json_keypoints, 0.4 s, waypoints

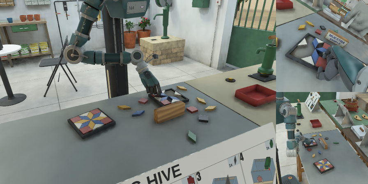R 302 -38 819, 6 20 -98, 96 -26 1, 21, tips 17 22 107, 17 71 108, 6 45 62, -10 43 56, -22 41 51. Base. Camera 956 -732 1312, -68 59 -45, 67 75 -3
{"arm": {"points": [294.7, -61.6, 936.9, 282.5, -32.4, 819.3, 322.0, -43.1, 819.7], "thumb": [16.8, 21.8, 106.8], "index": [17.1, 70.7, 107.9], "middle": [6.3, 44.8, 62.4], "ring": [-9.9, 43.4, 55.7], "little": [-21.7, 41.4, 50.9]}, "base": [0.0, 0.0, 0.000]}

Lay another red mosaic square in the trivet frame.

{"arm": {"points": [294.8, -61.9, 932.0, 289.8, -34.8, 814.5, 314.9, -41.6, 814.7], "thumb": [16.6, 25.5, 105.0], "index": [17.8, 64.5, 105.8], "middle": [6.3, 44.8, 62.3], "ring": [-10.1, 43.7, 55.5], "little": [-21.0, 40.5, 51.6]}, "base": [0.0, -0.1, 0.000]}
